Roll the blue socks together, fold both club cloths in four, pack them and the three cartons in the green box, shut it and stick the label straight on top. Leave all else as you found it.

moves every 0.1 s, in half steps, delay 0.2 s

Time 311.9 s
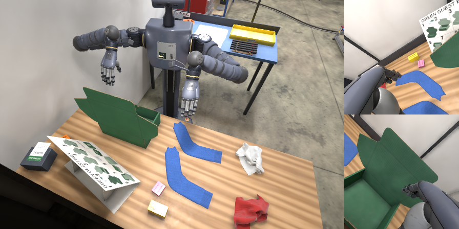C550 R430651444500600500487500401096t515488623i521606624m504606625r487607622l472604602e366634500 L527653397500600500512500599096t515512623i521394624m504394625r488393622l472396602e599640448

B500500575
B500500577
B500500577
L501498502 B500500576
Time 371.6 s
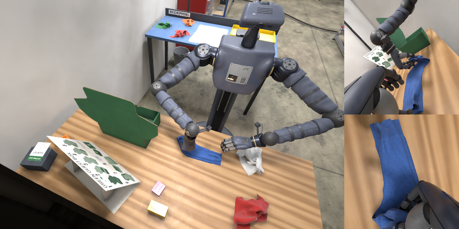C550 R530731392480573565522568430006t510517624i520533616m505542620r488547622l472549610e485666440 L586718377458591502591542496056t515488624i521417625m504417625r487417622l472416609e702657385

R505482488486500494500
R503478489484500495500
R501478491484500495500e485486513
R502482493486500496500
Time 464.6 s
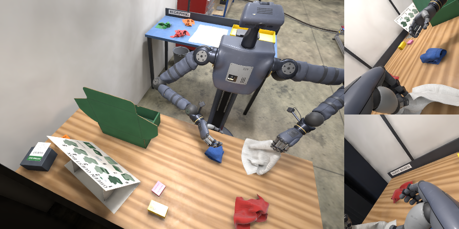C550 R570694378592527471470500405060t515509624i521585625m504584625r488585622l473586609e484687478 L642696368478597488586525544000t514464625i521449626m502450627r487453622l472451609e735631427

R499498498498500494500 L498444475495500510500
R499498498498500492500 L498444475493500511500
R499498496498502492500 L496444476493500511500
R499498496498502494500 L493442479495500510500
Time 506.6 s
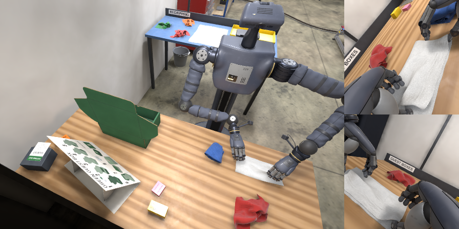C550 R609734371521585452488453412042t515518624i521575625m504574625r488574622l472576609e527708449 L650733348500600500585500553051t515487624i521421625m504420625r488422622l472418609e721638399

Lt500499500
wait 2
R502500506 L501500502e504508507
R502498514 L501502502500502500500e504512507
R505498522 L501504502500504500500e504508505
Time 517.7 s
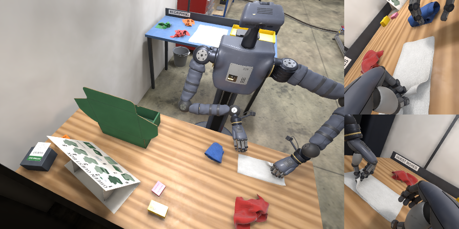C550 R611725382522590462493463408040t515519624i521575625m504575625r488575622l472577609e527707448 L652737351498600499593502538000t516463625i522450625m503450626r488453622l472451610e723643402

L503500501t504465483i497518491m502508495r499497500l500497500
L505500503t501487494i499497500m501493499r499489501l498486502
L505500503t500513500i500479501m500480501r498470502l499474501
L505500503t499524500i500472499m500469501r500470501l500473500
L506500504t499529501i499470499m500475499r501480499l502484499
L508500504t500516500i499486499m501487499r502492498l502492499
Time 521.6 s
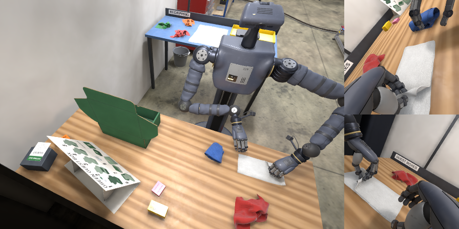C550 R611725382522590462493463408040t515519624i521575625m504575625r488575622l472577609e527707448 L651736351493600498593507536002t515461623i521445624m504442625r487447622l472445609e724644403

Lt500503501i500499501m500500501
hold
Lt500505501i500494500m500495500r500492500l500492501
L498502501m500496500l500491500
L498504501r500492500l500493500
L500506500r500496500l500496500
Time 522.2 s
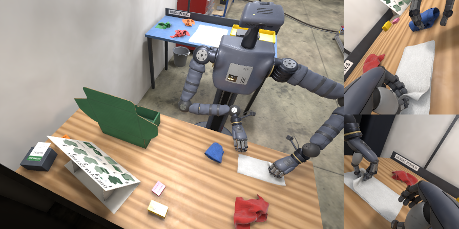C550 R611725382522590462493463408040t515519624i521575625m504575625r488575622l472577609e527707448 L651736351493600498593507536011t515466624i521440625m504440625r487442622l472440609e724644403

L500508500
L500506500r500499500
hold
hold
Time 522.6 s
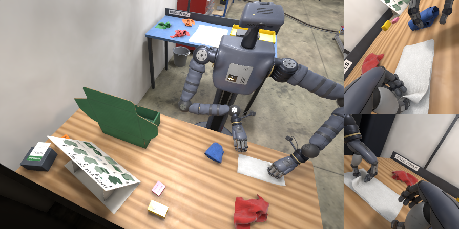C550 R611725382522590462493463408040t515519624i521575625m504575625r488575622l472577609e527707448 L651737351494600498593507536014t515468624i521438625m504439625r487439622l472437609e723645403

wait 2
L501502502t499505501i500496501m500496500r500496500l500496500
L503502503t499515500i500488500m500487500r500487500l500487500
L505504503t500527500i500480501m500480500r500480500l500482500
L507504502t500534498i500479500m500483500r500483500l500482500
L509504503499500498500t501531498m500486500r500487500l501489500
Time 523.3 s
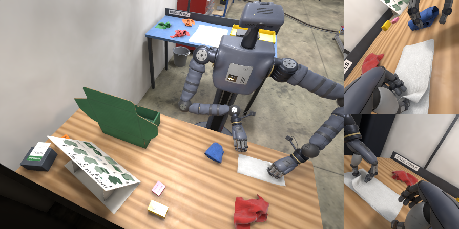C550 R611725382522590462493463408040t515519624i521575625m504575625r488575622l472577609e527707448 L651737351494600498593507536026t514472624i521431625m504431625r487431622l472429610e724645403

L509506503t501523497r500493500
L508506504502500499500t501514498l501498500
L506504504t501505499l500497500
L506502504t501489503i500504500m500503500r500505500l500503500
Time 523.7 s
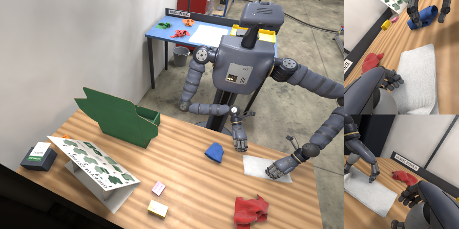C550 R611725382522590462493463408040t515519624i521575625m504575625r488575622l472577609e527707448 L652737352495600497593506536076t515505622i521414626m504414626r487414622l473414610e724644404

L506502504500500500500t501472503i500511500m500507499
L506502504t502459499i500517498m501510498
L505504503500500500500t502462497i500514498m500509498r500503500l499502499
L503506501t500505500i500490500m500494501r500495500l499498500
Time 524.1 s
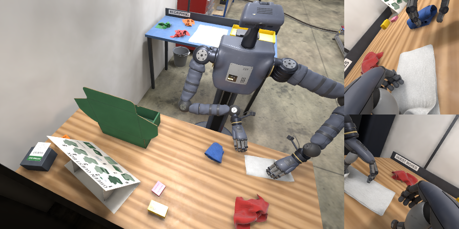C550 R611725382522590462493462408040t515519624i521575625m504575625r488575622l472577609e527707448 L654737352495600498593505536069t515502624i521418626m504417625r487417622l473416610e725644405

L503504501t499523501l500494500
L505500503500500500500t499530501m500491501
L508504506t500524499
L509506503502500499500t500517499
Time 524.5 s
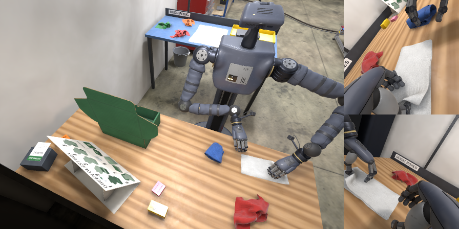C550 R611725382522590462493463408040t515519624i521575625m504575625r488575622l472577609e527707448 L654737353496600498593505536053t515484624i521416625m504416625r487415622l472412610e725644405

L509506503
L505504503t501505499
Lt501500500
Lt501497500
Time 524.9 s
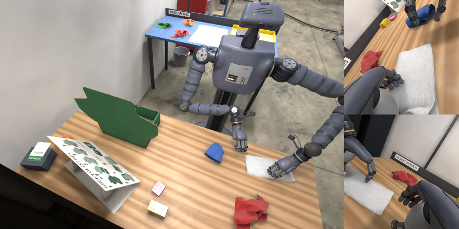C550 R611725382522590462493463408040t515519624i521575625m504575625r488575622l472577609e527707448 L656737353497600499593503536074t514503624i521414625m504414625r487414622l473411609e725644406

Lt501495501
Lt502493501
Lt502492500
Lt502491500
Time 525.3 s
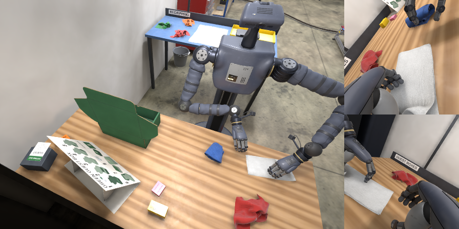C550 R611725382522590462493462408040t515519624i521575625m504575625r488575622l472577609e527707448 L656738353497600499593503536072t514501624i521414625m504414625r487414622l473411609e726644406

Lt502491500
Lt501493500
Lt501494500
Lt501494501
hold
Lt501494501
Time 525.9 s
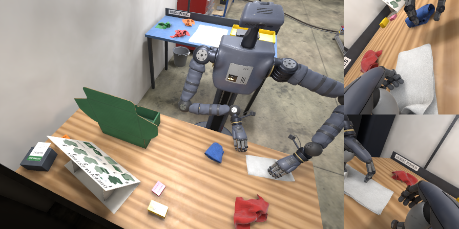C550 R611725382522590462493462408040t515519624i521575625m504575625r488575622l472577609e527707448 L656737353497600499593503536064t515493624i521414625m504414625r487414622l473411609e726644406

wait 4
R503500495501492502500t500503500i500496500m500497500r500497500l500497500 L498502501497498505500t500495500
R503500491504484505500t500507499i500498500m500499500 L500500500497498509500
R506502486504476507500t500503500i500498500m500498500 L500500500495498512500
R508502480505470509500t500507499i500498500m500499500 L500498500495496512500t500497501
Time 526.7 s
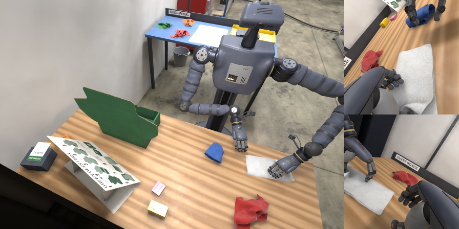C550 R612725381522590463496463407039t515520624i521574625m504574625r488575622l472576609e526707448 L656737353496600498593504537063t515492624i521414625m504414625r487414622l473411609e726644407

R508500480507466510500t501513497i500493499m500496499e471462457 L500498500495496512500
R508500480507466508500t500501500i500499500m500499500e473456454 L500498500495498512500t501499500
R508500480505466509500t500494501 L502498499495498512500t501499500
R509500482505466509500 L502498499495498512500
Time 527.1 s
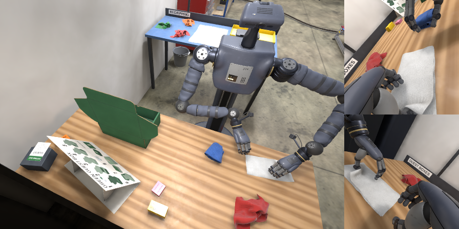C550 R614725378523593473522468408024t516531622i521568625m504571625r488572622l472574609e520698438 L656736353487599495591514539062t515491625i521414625m504414625r487414622l473411609e728645410

R509500482507466508500 L500496500495498512500t501500500
R508500480507466508500 L500496500495496510500
R508500480507468508500 Lt500501500
R509500482507468508500 L500498500499500503500t500501500
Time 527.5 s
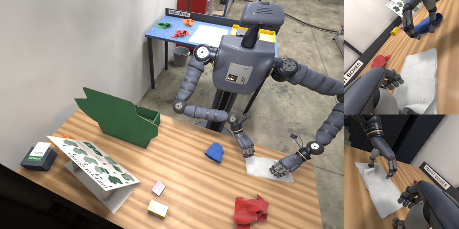C550 R616725375522596482544473414033t515523624i521571625m504571625r488572622l472574609e517691431 L657735353481598492589521539061t515490625i521414625m504414625r487414622l473411609e729645412

R511500482506466511500
R511498482505466509500 Lt500501500
R511502482505466509500
R513506483505466509500 Lt500502500
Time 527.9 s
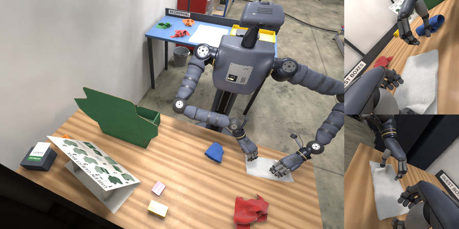C550 R618726370518598492569482430034t515522624i521571625m504571625r488572622l472574609e517675418 L657735353478597490589524540062t515491625i521414625m504414625r487414622l473411609e729646413

R515510482503468510500e531446460
R517512482501468510500
R517514482499466511500
R517516482499466511500
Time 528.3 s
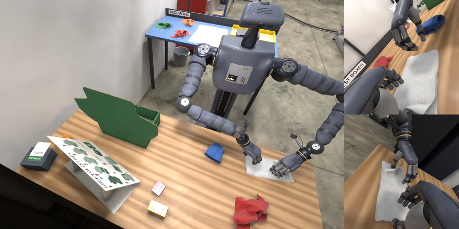C550 R621728366511599499586490449034t515522624i521571625m504571625r488572622l472574609e524664410 L657735353478597490588524540063t515492625i521414625m504414625r487414622l473411609e729646413

R517516482499466511500e552512492 Lt500502499
R518516484499468511500e552526500
R513526489501476508500e547536508
R508534493499484504500e537538511 Lt500500501
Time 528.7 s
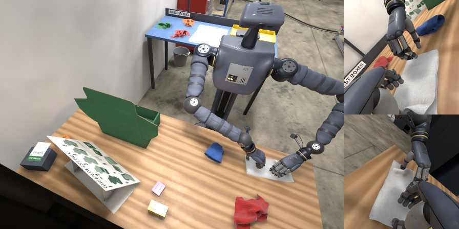C550 R624730363504600500595496470034t515522624i521571625m504571625r488572622l472574609e533664408 L657735353478597490588524540064t515493625i521414625m504414625r487414622l473411609e729646413

R503532497e522528510
R500524500498498501500 L498500501t500499500
R498514501 Lt500499500
R498510501
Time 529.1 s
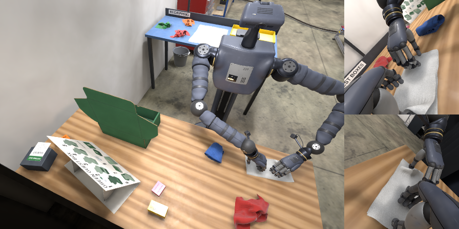C550 R626737361500600501599500483034t515522624i521571625m504571625r488572622l472574609e541672409 L657735353478597490588524540064t515493625i521414625m504414625r487414622l473411609e729646413

hold
hold
Rt499500501
Ri500501501
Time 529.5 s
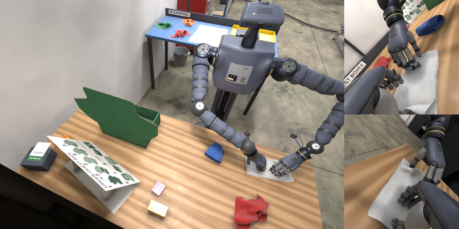C550 R626737361500600500599500483034t515522624i521571625m504571625r488572622l472574609e541672409 L657735353478597490588524540064t515493625i521414625m504414625r487414622l473411609e729646413

Rm500500501
L501502497
L506502498
L508502499
Ri501501500 L511502501
Rt499500500m500500499 L513500500
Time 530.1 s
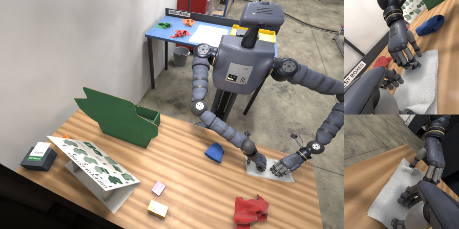C550 R626737361500600500599500483034t515522625i521571626m504571626r488572622l472574609e541671409 L658735353478597490588524540063t515492625i521414625m504414625r487414622l473411609e729646413

L512500498
L512502498
Rt498500500i500501499 L511502501
Rm500500501 L511502501
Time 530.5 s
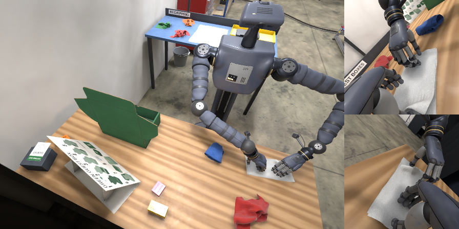C550 R626737361500600500599500483034t515522625i522571626m504571625r488572622l472574609e541671409 L660735353478597490588524540063t515492625i521414625m504414625r487414622l473411609e730645414

L511500501
Ri499500500 L512500498
Lt500502499
Rm500501500 Lt500501500
